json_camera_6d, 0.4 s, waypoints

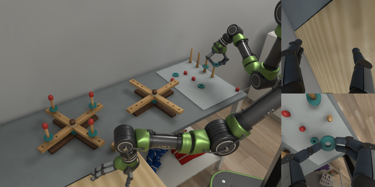R 480 -186 1687, -1 79 61, 100 2 -1, 31, tips 0 -24 129, 12 23 131, -12 24 131. L -113 335 1027, -53 70 48, 84 36 40, 126, tips 0 75 145, 12 -74 147, -12 -74 147. Base. Camera 1033, 1 -79 -62
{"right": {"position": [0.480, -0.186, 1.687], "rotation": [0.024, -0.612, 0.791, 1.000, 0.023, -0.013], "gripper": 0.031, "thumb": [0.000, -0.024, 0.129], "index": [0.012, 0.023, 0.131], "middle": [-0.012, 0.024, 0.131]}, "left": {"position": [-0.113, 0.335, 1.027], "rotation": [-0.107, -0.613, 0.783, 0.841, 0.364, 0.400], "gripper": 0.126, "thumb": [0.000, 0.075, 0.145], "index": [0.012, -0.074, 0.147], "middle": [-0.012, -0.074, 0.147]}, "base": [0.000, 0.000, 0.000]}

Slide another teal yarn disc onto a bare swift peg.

{"right": {"position": [0.492, -0.219, 1.732], "rotation": [0.146, -0.610, 0.779, 0.989, 0.091, -0.114], "gripper": 0.016, "thumb": [0.000, -0.010, 0.121], "index": [0.012, 0.012, 0.126], "middle": [-0.012, 0.012, 0.126]}, "left": {"position": [-0.113, 0.335, 1.027], "rotation": [-0.107, -0.614, 0.782, 0.841, 0.364, 0.401], "gripper": 0.126, "thumb": [0.000, 0.075, 0.145], "index": [0.012, -0.074, 0.147], "middle": [-0.012, -0.074, 0.147]}, "base": [0.000, 0.000, 0.000]}
